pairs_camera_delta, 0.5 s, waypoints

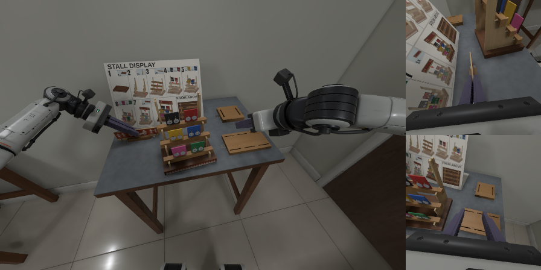R 155 -41 478, -21 1 98, 96 -20 21, 53. L -298 -13 598, 69 41 60, 21 68 -71, 3. Base. Head 1 44. Camera 1248, 0 -72 -69

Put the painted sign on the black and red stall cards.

R: position x=+0 y=+0 z=+0 rotation rx=+0.1 ry=+0.0 rz=+0.0 | L: position x=+3 y=-27 z=-25 rotation rx=+0.0 ry=-0.1 rz=+0.0 grip=-3
